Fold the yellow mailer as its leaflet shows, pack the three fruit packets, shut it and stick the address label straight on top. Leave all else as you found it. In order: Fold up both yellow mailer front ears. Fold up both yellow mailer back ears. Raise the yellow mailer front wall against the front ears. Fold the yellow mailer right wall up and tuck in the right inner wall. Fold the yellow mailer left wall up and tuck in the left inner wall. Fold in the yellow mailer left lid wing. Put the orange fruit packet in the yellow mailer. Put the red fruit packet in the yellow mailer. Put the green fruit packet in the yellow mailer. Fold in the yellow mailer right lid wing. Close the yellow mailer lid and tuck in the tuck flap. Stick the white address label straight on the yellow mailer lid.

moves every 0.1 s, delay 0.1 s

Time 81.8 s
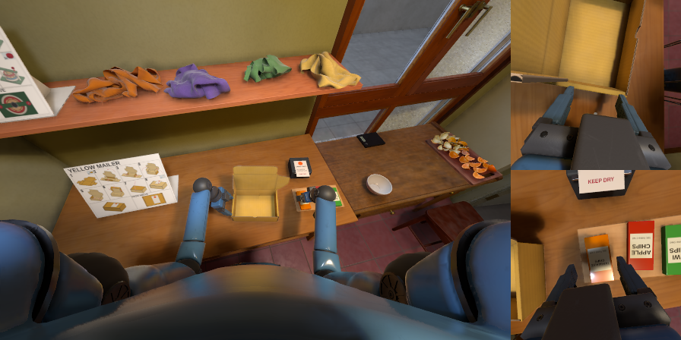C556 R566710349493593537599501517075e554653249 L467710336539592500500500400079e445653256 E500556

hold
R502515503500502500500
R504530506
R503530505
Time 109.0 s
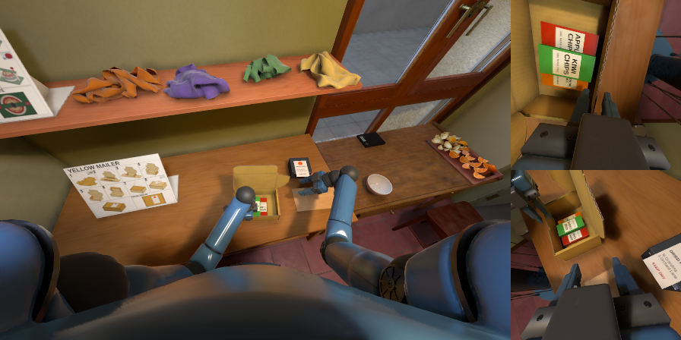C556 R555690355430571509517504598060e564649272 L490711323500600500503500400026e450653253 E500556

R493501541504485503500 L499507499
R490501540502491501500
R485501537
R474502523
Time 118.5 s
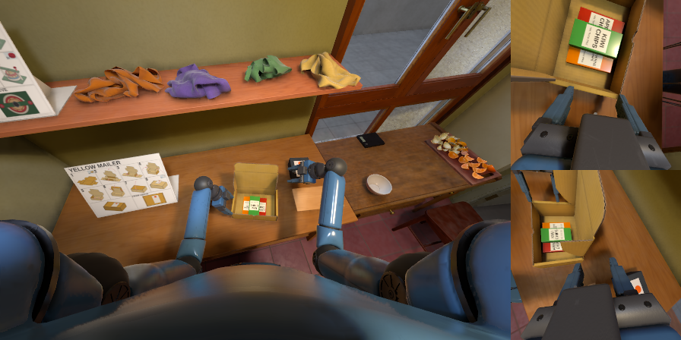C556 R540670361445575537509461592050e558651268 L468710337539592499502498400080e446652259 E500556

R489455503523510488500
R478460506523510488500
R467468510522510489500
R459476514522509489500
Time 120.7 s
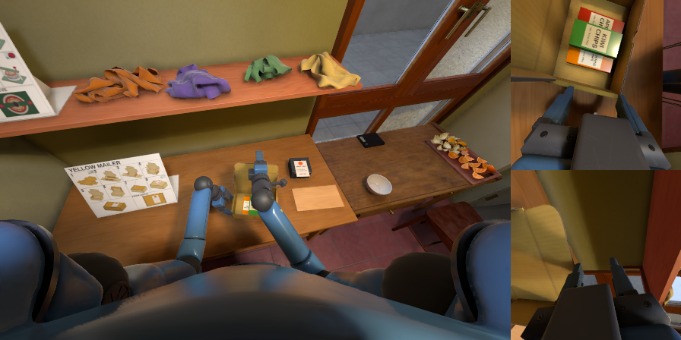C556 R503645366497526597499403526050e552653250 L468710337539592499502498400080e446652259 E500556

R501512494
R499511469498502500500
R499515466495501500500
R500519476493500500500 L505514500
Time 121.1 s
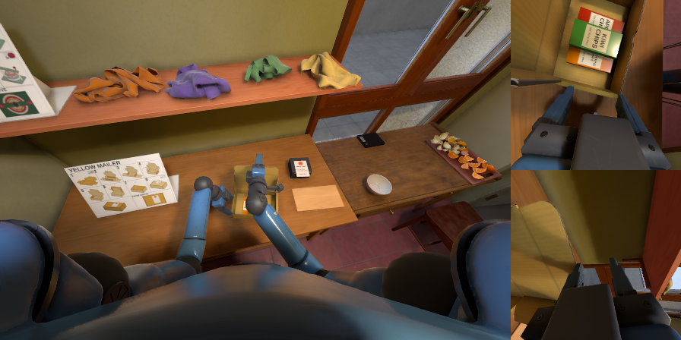C556 R504648362506525597502403525049e552653249 L468710337539592499502498400080e446652259 E500556

R500523488490500501500
R501528496488500501500
R501534501486499501500
R501533502485499501500
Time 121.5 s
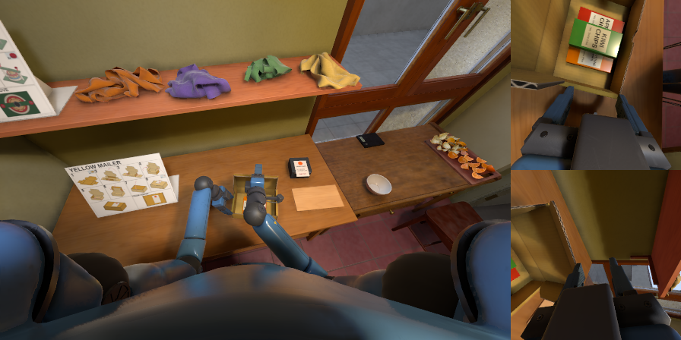C555 R503654354506535594502406535049e555653247 L468710338538592499502498400080e446652260 E500556

R501531495483500501500
R500531487482500501500
R500534481481500501500
R500538478481500501500
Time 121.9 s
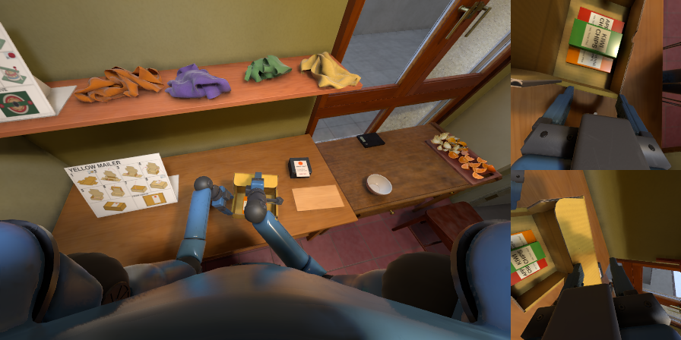C556 R503667350505556583503417556050e554653247 L468710337539592499502498400080e446652259 E500556

R500542478481500501500
R500543480481500501500
R500542485483500501500
R501548490483500501500
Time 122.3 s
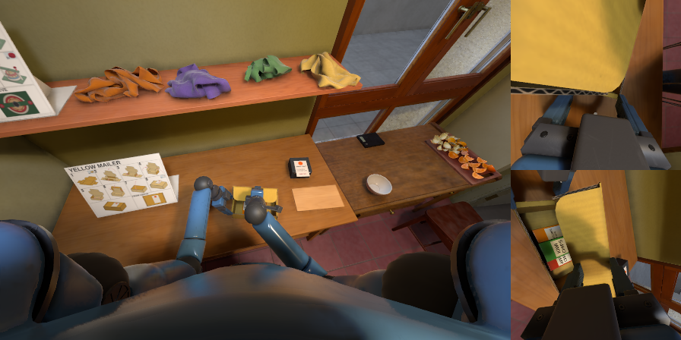C555 R502682340504576565505435576051e555653247 L468710338538592499502498400080e446652259 E500556

R500545500485500501500
R497531505489500501500
R496517505493499500500
R497506504497499500500
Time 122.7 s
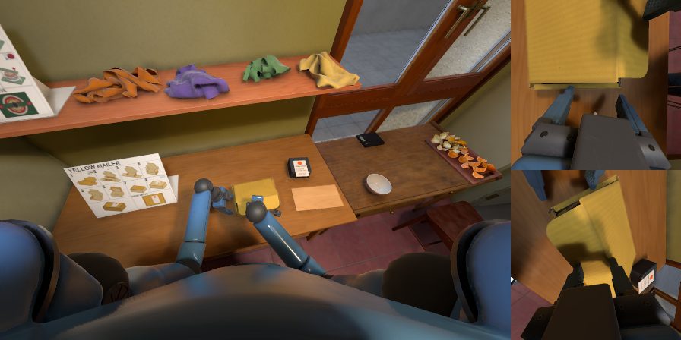C556 R502697335503587549506451587050e553653247 L468710338539592504503503400079e445653256 E500556

hold
R499501503
hold
R499498503
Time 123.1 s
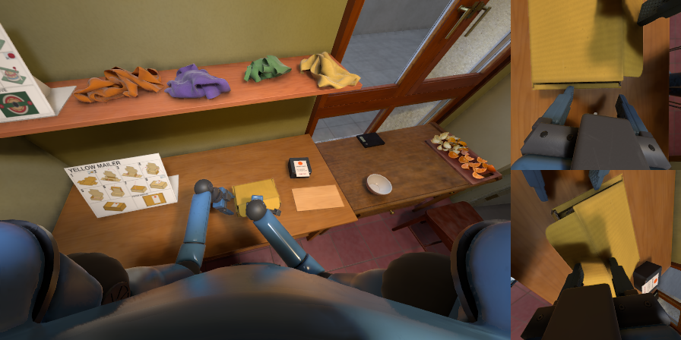C556 R502699335503588547505453588050e552653248 L469711338539592505503504400080e446653256 E500556

R497479501504495501500
R495459501508490501500 L499510497
R493451506509488500500 L499502497
R491451514509487500500 L500493498495499502500
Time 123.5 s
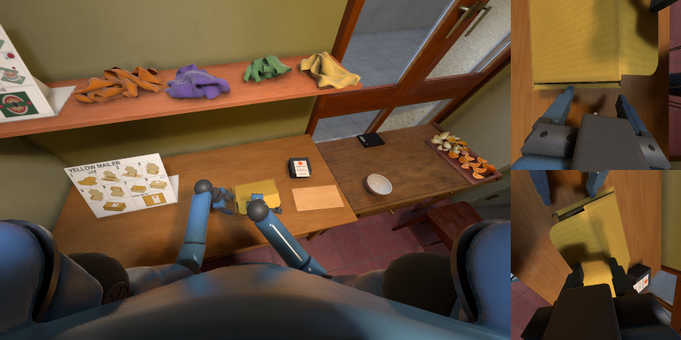C556 R501689335498585552499448585050e554653246 L469711338539592505503504400080e446653255 E500556

R490451520509487501500 L502491503496494502500
R490455520508488501500 L503493508498489501500
R494473512505493500500 L503495509499488500500
R498491503 L504495508499488500500
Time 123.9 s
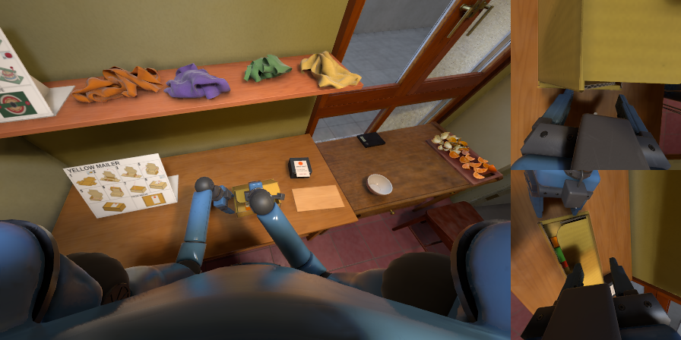C556 R497668341486578561484437576050e552653248 L469708338537593505512500401080e446653255 E500556

R500500499501500500500 L503497505500492500500
hold
hold
hold
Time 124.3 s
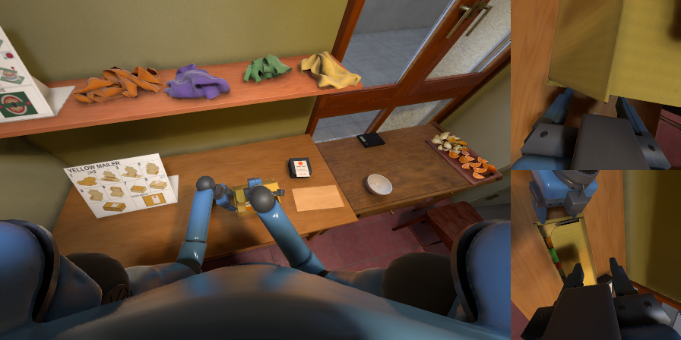C556 R496666342485576563482436574050e551653249 L470706341537593509523500403080e446653256 E500556

hold
hold
R499500498
R499499497 L500501499
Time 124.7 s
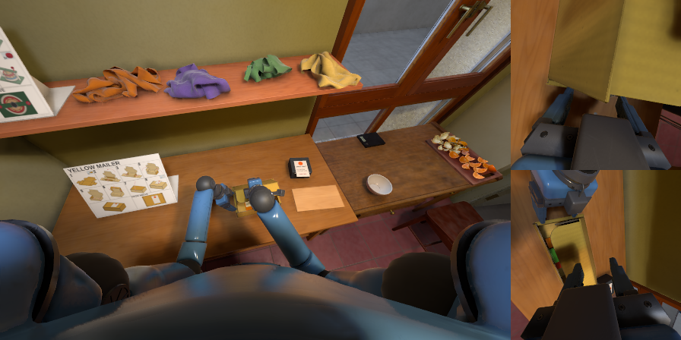C556 R496666342485577563482436574050e551653249 L470706341537593509523500403080e446653255 E500556

hold
hold
hold
R494508497 L499503501
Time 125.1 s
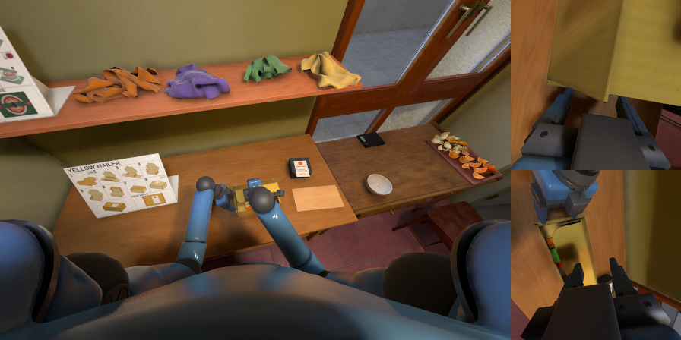C556 R496665341485577563482436574050e551653249 L470707340537593509523500403080e446653255 E500556

R489514495 L498507501
R492513496 L499510501
R497509499 L500512501
R500507500 L500512500
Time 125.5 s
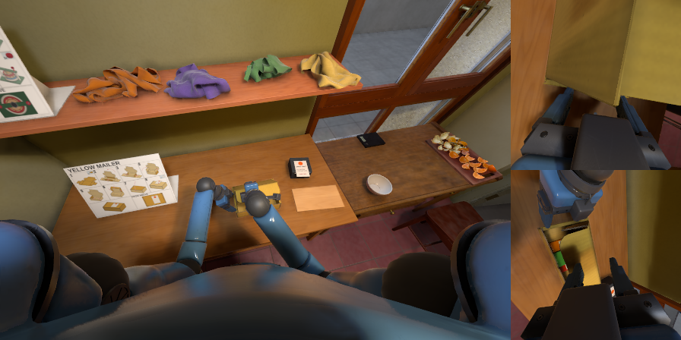C556 R493670340486577563482436574050e552653248 L470710341537593509523500403080e446653256 E500556

R501508500 L499515500
R501515496499499500500 L500516500
R502523493498499500500
R502526491497500500500 L499516499
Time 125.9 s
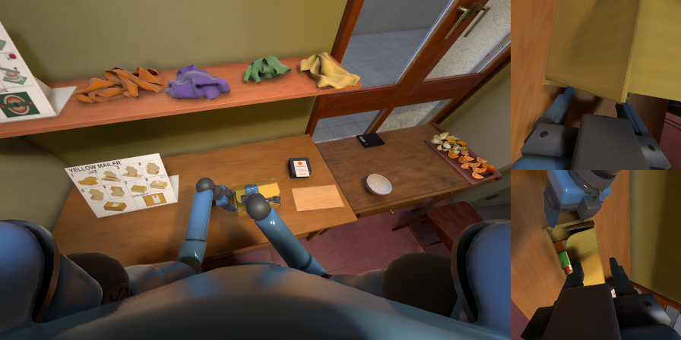C555 R493676339485577562482436575050e553653248 L470710343539592509523500403080e446653258 E500556

R502526491497500499500
R502530493496500499500
R501532497496500499500
R500525502496500499500
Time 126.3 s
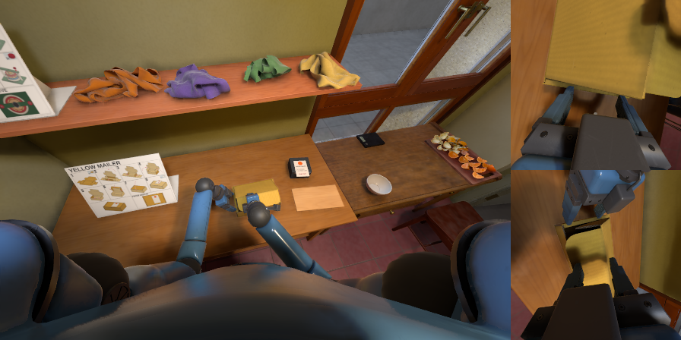C556 R494688334486580559481440578050e557653244 L470710342539591509523500403080e445653258 E500556

R499514507497500499500
R497503512
R496496516
R496497519499500500500
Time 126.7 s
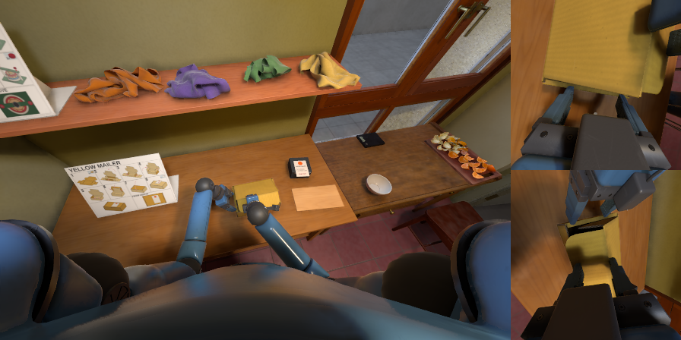C555 R494692336487582556481442579050e555653245 L470710343539591509523500403080e446653258 E500556

R496502520497500500500
R496507519496500499500
R496511514496500499500
R498517508494500499500
